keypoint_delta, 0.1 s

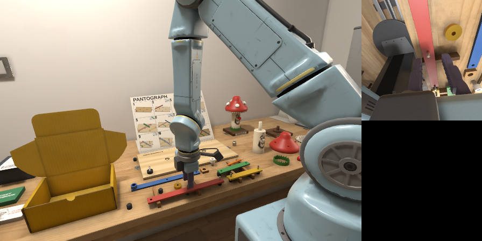R 12 348 475, 0 100 0, -34 0 94, 32. Base. Camera 403, -1 29 96, 100 5 0

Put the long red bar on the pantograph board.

R497515498499501501499501501
